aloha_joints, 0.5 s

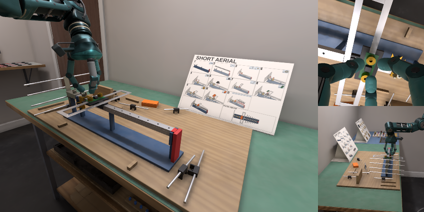R joints -20 37 57 -36 -114 -66, 531 105 164, 0 0 -100, 22 98 0, 24, tips 0 -20 153, 18 10 152, -18 10 152. Torso joints 827. Base. Camera 244 -362 315, 78 50 -38, 56 -83 5
[-0.357, 0.651, 0.993, -0.631, -1.989, -1.156, 0.17, 0.000, -0.020, 0.153, 0.018, 0.010, 0.152, -0.018, 0.010, 0.152, 0.827, 0.000, 0.000, 0.000]

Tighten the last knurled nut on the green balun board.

[-0.372, 0.582, 1.139, -0.706, -1.815, -1.517, 0.05, 0.000, -0.011, 0.153, 0.010, 0.005, 0.153, -0.011, 0.006, 0.153, 0.827, 0.000, 0.000, 0.000]
